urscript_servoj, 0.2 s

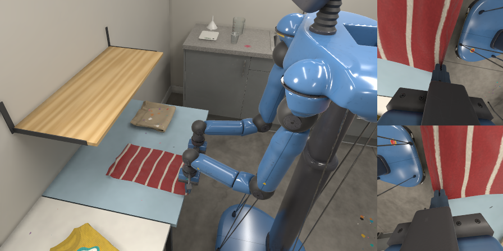R joints -18 -1 95 0 -94 -72, 418 -107 799, 2 0 -100, 100 0 2, 2. L joints -19 -1 95 -1 -93 -71, 417 101 798, 2 0 -100, -100 0 -2, 3. Torso joints 734. Base. Camera 270 907 1851, 15 -77 -62, -98 -21 2
servoj([-0.3122, -0.0154, 1.6644, -0.0028, -1.6332, -1.2558]) # right
rq_move(248) # right
servoj([-0.3327, -0.0118, 1.6565, -0.0102, -1.6274, -1.2411]) # left
rq_move(248) # left
set_torso([0.734])
set_base([0.000, 0.000, 0.0000])

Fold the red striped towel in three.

servoj([-0.3342, -0.0752, 1.7269, -0.0046, -1.6360, -1.2349]) # right
rq_move(242) # right
servoj([-0.3550, -0.0699, 1.7176, -0.0098, -1.6324, -1.2192]) # left
rq_move(240) # left
set_base([0.000, 0.000, -0.0001])
